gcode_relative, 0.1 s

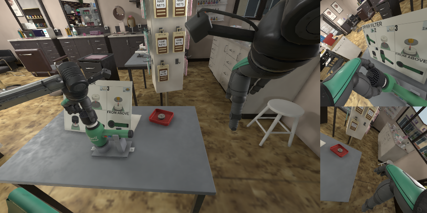R 425 -24 355, 0 0 -100, 100 0 0, 96, tips 15 -12 123, 21 106 124, 4 106 125, -13 107 122, -28 104 102. L 398 467 218, -1 -1 -100, -29 -96 1, 51, tips 15 -15 124, 24 -80 125, 6 -80 125, -10 -43 56, -22 -42 51. Base. Camera 145 34 541, 74 33 -59, 37 -93 -5

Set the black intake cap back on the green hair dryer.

T2 G91 G1 X-0.2 Y-0.1 Z-6.7 A0.0 B0.0 C0.0 S35.6
